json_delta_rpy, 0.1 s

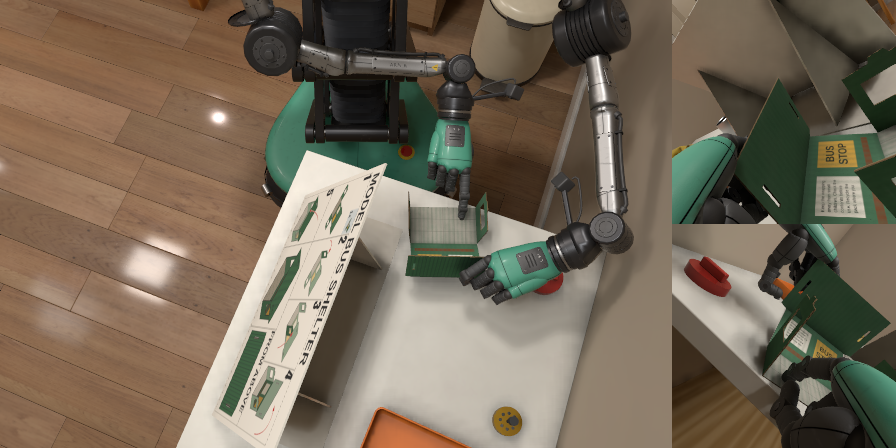R 395 192 -17, 40 -3 -92, 91 -6 40, 0, tips 33 78 95, 29 110 121, 5 41 64, -10 38 59, -22 38 54. L 582 223 49, 12 -35 -93, -28 89 -37, 27, tips 17 -17 106, 16 -76 107, 6 -44 74, -10 -40 66, -21 -39 59. Base. Camera 820 31 1049, -31 -5 -95, -3 100 -5

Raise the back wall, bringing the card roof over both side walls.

{"left": {"position": {"x": 2.8, "y": 0.3, "z": 0.9}, "rotation": {"roll": 0.7, "pitch": 1.0, "yaw": 0.0}, "grip": 0.28}}
